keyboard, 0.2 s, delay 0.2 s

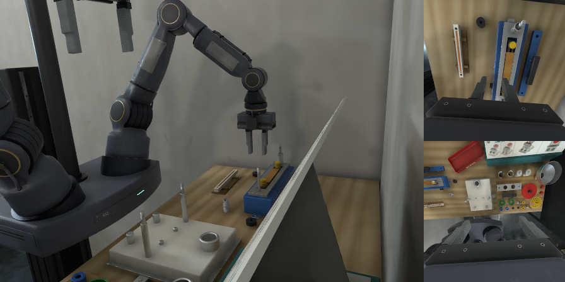R -181 -33 549, 0 100 0, -44 0 -90, 110. L 123 295 947, 0 100 0, 89 0 -45, 35. Base. Camera 445, -2 26 97, 100 7 0

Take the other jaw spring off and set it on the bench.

L> d33 f3 w32
